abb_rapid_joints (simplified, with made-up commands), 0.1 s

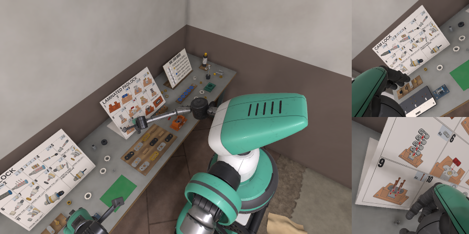R joints 80 4 -90 50 40 -72 85, 662 -37 42, 0 -1 -100, 88 -47 0, 7, tips 15 31 124, 15 62 125, 6 44 74, -10 40 66, -22 39 60. L joints -1 67 63 114 81 -111 3, 328 498 381, 0 0 -100, -100 0 0, 96, tips 15 12 123, 21 -106 124, 4 -106 125, -13 -107 122, -28 -104 102. Torso joints 253. Base. Camera 12 466 1127, 36 -52 -77, -82 -57 0
T_ROB_R: MoveAbsJ [79.9,4.4,-89.8,50.3,39.7,-72.5,84.9], v10, fine, tool0;
T_ROB_R: g_MoveTo 7.4;
T_ROB_R: Set_thumb [14.9,30.7,124.1];
T_ROB_R: Set_index [15.3,62.5,125.4];
T_ROB_R: Set_middle [6.3,43.8,74.1];
T_ROB_R: Set_ring [-9.6,40.3,66.4];
T_ROB_R: Set_little [-21.5,38.8,60.0];
T_ROB_L: MoveAbsJ [-1.4,66.9,63.4,113.8,80.9,-110.8,3.0], v10, fine, tool0;
T_ROB_L: g_MoveTo 96.0;
T_ROB_L: Set_thumb [15.0,12.0,123.1];
T_ROB_L: Set_index [21.1,-105.7,124.2];
T_ROB_L: Set_middle [4.0,-106.2,125.3];
T_ROB_L: Set_ring [-12.6,-106.9,121.5];
T_ROB_L: Set_little [-28.2,-104.4,102.2];
Set_torso [253.3];
Set_base [0.0,0.0,0.0];

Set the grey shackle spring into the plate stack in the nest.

T_ROB_R: MoveAbsJ [79.8,4.0,-89.8,49.5,39.6,-72.1,84.6], v40, fine, tool0;
T_ROB_R: g_MoveTo 8.2;
T_ROB_R: Set_thumb [14.5,30.4,124.6];
T_ROB_R: Set_index [15.7,62.5,124.9];
T_ROB_R: Set_middle [6.2,43.9,74.6];
T_ROB_R: Set_ring [-9.6,40.3,66.5];
T_ROB_R: Set_little [-21.4,38.8,60.1];
Set_base [0.0,0.1,0.0];
